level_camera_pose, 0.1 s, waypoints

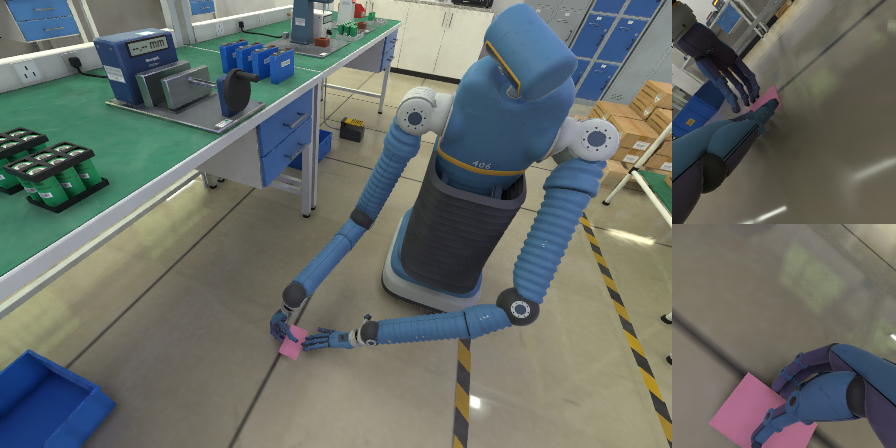R -100 1139 584, 32 90 -28, -87 40 29, 47, tips 15 11 144, 23 72 142, 6 74 143, -10 73 137. L 86 1211 579, -13 99 1, 99 13 -9, 31, tips 62 -120 83, 27 -161 111, 4 -172 118, -18 -162 112. Camera 1181, 5 67 75, 100 -8 0
R475785396532590472413540529047t500500500i500500500m500500500r500500500 L521803395487599501599513491031t500500500i500500500m500500500r500500500

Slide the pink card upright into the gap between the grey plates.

R477782396537588472414544525044t500501500i501501500m500493497 L521803395490599501599510490029t500500501m501504504r500500501
